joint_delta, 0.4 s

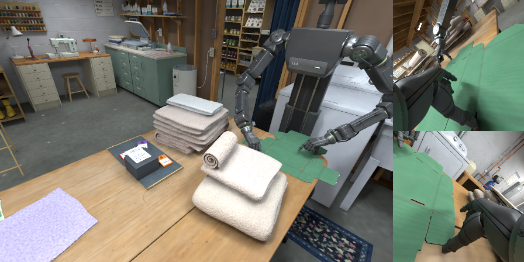R joints 32 20 -61 61 90 -33 -67, 494 -24 21, 7 20 -98, 35 91 21, 54, tips 13 -3 105, 13 89 104, 5 37 63, -8 34 56, -18 33 50. L joints -28 46 -27 106 73 -15 -57, 264 181 22, 15 -18 -97, -62 75 -23, 61, tips 14 11 102, 13 -89 104, 5 -37 63, -8 -33 56, -18 -32 50. Torso joints 844. Base. Camera 1342 330 654, -63 -59 -51, -70 71 3

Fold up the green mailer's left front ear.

R542582481672405475700506t500493498i501500500m500499500r500500500l500500500 L369500667673354406673499t500498502i500500500m500501500r500500500l500500500 B500500500
